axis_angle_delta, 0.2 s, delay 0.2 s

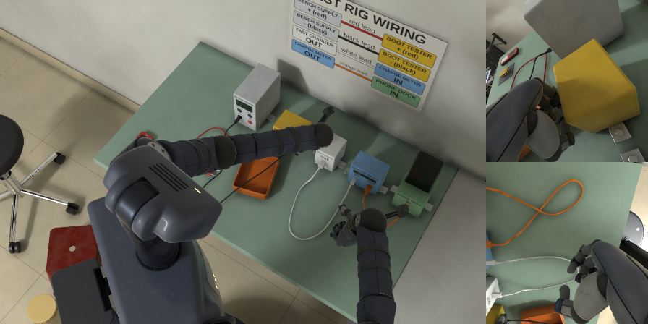R 526 115 149, -3 86 -51, -7 -51 -86, 11, tips 18 29 106, 17 66 107, 6 43 74, -10 41 66, -21 39 60. L 518 431 30, 4 4 -100, 63 -77 0, 0, tips 15 -36 105, 19 -55 108, 6 -45 63, -10 -43 56, -22 -42 51. Base. Camera 72 -418 1569, 17 48 -86, 93 -38 -3

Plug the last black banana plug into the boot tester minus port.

right position: 0.0 0.0 0.0; gripper: 1.1; thumb: 0.0 -0.1 0.0; index: 0.0 0.0 0.0; middle: 0.0 0.0 0.0; ring: 0.0 0.0 0.0; little: 0.1 0.0 -0.1
left position: -0.2 -0.1 0.0; rotation: -0.86 0.39 -0.34 0.2; thumb: -0.1 0.2 0.0; index: 0.0 -0.2 0.0; middle: 0.0 0.1 0.1; ring: 0.0 0.1 0.0; little: 0.1 0.1 0.0
base: 0.0 0.0 0.0
